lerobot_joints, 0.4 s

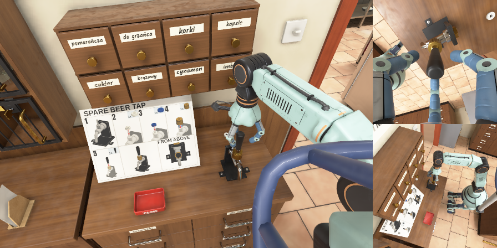R joints -7 6 70 -1 91 74, 466 48 213, 0 0 -100, 39 -92 0, 58, tips 0 -37 146, 32 18 146, -31 18 146. Torso joints 109. Base. Camera 66 345 746, 69 -20 -69, -33 -94 -6
{"j1.pos": -6.6, "j2.pos": 6.2, "j3.pos": 69.9, "j4.pos": -1.3, "j5.pos": 91.4, "j6.pos": 73.7, "grip.pos": 40, "thumb_x.pos": 0.0, "thumb_y.pos": -37.3, "thumb_z.pos": 146.4, "index_x.pos": 31.9, "index_y.pos": 18.3, "index_z.pos": 146.3, "middle_x.pos": -31.3, "middle_y.pos": 18.2, "middle_z.pos": 146.2, "t1.pos": 108.9, "forward.pos": 0.0, "left.pos": 0.0, "turn_left.pos": 0.0}

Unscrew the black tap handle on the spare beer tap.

{"j1.pos": -6.8, "j2.pos": 6.4, "j3.pos": 69.6, "j4.pos": -1.3, "j5.pos": 91.5, "j6.pos": 73.8, "grip.pos": 35, "thumb_x.pos": 0.0, "thumb_y.pos": -33.3, "thumb_z.pos": 146.4, "index_x.pos": 27.9, "index_y.pos": 16.3, "index_z.pos": 146.2, "middle_x.pos": -27.3, "middle_y.pos": 16.2, "middle_z.pos": 146.2, "t1.pos": 108.9, "forward.pos": 0.0, "left.pos": 0.0, "turn_left.pos": 0.0}
